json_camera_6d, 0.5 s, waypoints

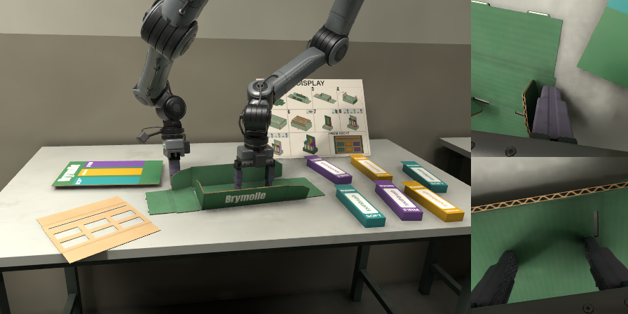R 52 86 1124, -3 94 34, 95 -8 31, 84. L -174 69 1116, 4 99 11, -29 -9 95, 0. Base. Camera 481, 3 -94 -34
{"right": {"position": [0.052, 0.086, 1.124], "rotation": [-0.318, -0.336, 0.887, 0.948, -0.080, 0.309], "gripper": 0.084}, "left": {"position": [-0.174, 0.069, 1.116], "rotation": [-0.956, 0.072, -0.284, -0.290, -0.090, 0.953], "gripper": 0.000}, "base": [0.000, 0.000, 0.000]}

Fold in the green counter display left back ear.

{"right": {"position": [0.055, 0.093, 1.126], "rotation": [-0.319, -0.334, 0.887, 0.947, -0.081, 0.310], "gripper": 0.084}, "left": {"position": [-0.128, 0.077, 1.082], "rotation": [-0.956, 0.073, -0.285, -0.293, -0.314, 0.903], "gripper": 0.000}, "base": [0.000, 0.000, 0.000]}
